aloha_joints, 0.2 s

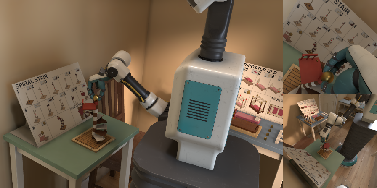R joints 16 22 116 13 -94 19, 482 -333 232, 1 1 -100, 98 -21 0, 19, tips 15 30 124, 24 63 125, 6 64 125, -10 41 57, -22 42 51. Torso joints 422. Base. Camera -84 852 872, 26 -87 -42, -94 -33 10
[0.274, 0.376, 2.021, 0.231, -1.638, 0.323, 0.19, 0.015, 0.030, 0.124, 0.024, 0.063, 0.125, 0.006, 0.064, 0.125, -0.010, 0.041, 0.057, -0.022, 0.042, 0.051, 0.422, 0.000, 0.000, 0.000]

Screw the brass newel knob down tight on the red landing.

[0.346, 0.171, 1.931, -0.198, -1.732, 0.536, 0.04, 0.017, 0.043, 0.120, 0.023, 0.057, 0.123, 0.006, 0.058, 0.122, -0.011, 0.042, 0.056, -0.021, 0.042, 0.051, 0.422, 0.000, 0.000, 0.000]
